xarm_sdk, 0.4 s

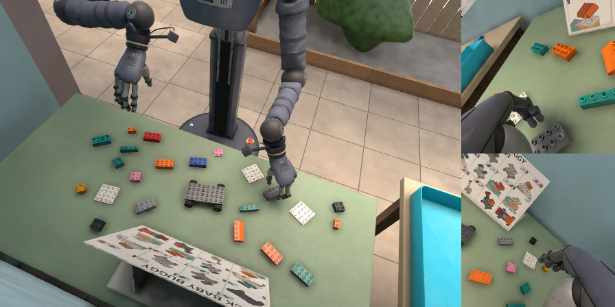R 470 -117 270, 0 0 -100, 100 0 0, 96, tips 15 -12 123, 21 106 124, 4 106 125, -13 107 122, -28 104 102. L 516 362 41, 0 0 -100, -68 -73 0, 46, tips 15 -17 125, 24 -78 126, 7 -77 126, -10 -40 66, -22 -39 60. Base. Camera 1028 289 883, -58 -11 -81, -29 96 8
right.set_servo_cartesian([470.0, -116.9, 270.1, -180.0, 0.0, 90.0])
right.set_gripper_position(850)
right.move_thumb(14.9, -12.0, 123.1)
right.move_index(21.1, 105.6, 124.2)
right.move_middle(3.9, 106.3, 125.3)
right.move_ring(-12.6, 106.7, 121.6)
right.move_little(-28.2, 104.3, 102.2)
left.set_servo_cartesian([515.8, 362.4, 40.7, 179.9, -0.1, -43.0])
left.set_gripper_position(403)
left.move_thumb(15.3, -16.8, 124.6)
left.move_index(23.7, -77.6, 125.5)
left.move_middle(6.6, -76.9, 125.7)
left.move_ring(-10.1, -39.7, 66.2)
left.move_little(-21.7, -38.8, 59.6)
base.move(0.0, 0.0, 0.0)

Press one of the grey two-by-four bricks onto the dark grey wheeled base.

right.set_servo_cartesian([469.8, -116.8, 270.4, -180.0, 0.0, 90.0])
left.set_servo_cartesian([515.3, 362.5, 21.2, 180.0, -0.1, -43.0])
left.set_gripper_position(287)
left.move_thumb(15.3, -22.8, 124.6)
left.move_index(23.7, -69.9, 125.5)
left.move_middle(6.6, -67.6, 125.7)
left.move_ring(-10.2, -39.8, 65.8)
left.move_little(-21.1, -38.8, 58.7)
